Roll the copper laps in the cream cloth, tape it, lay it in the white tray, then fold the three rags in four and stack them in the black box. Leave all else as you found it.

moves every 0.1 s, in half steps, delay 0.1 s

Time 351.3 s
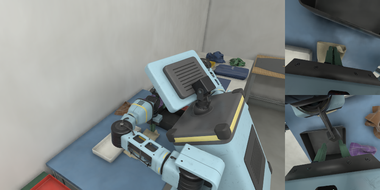C530 R529672505500600500416500554040e598620541 L515702481503600504584500445003e476646411

L496476500504500498500
L492472492
L487472486502500499500
L485472480502500499500
L486472478502500499500
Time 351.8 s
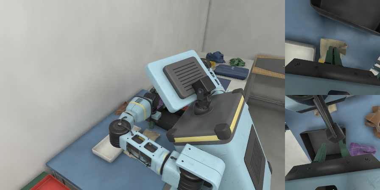C530 R529672505500600500416500554040e598620541 L513695480504600506584500445003e474643409

L490478482
L493486490
L496494495
hold
hold
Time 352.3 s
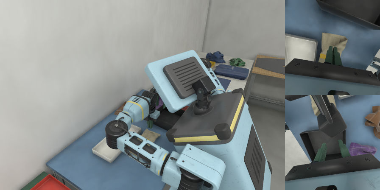C530 R529672505500600500416500555040e598620541 L511691476504600507584500445003e471641405

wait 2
R498502494500500500492 L495500493500500500540
R493506490 L489502485500500500540
R488512481 L481502476498500501538
R483516475 L475502467e483492470
R478518470 L470504461498500501500e476496460
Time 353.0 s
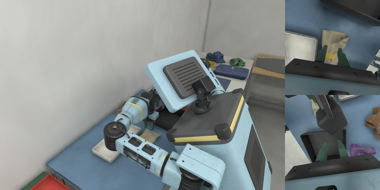C530 R527673503500600500416500555032e595620541 L509691473504600507584500445041e470641402

R478518470e466498491 L470504456498500501500e476500460
R479518467 L470504456496500502500
R476518465 L469498459
R477530462 L468506457496500502500
R474528459 L467502460496500502500
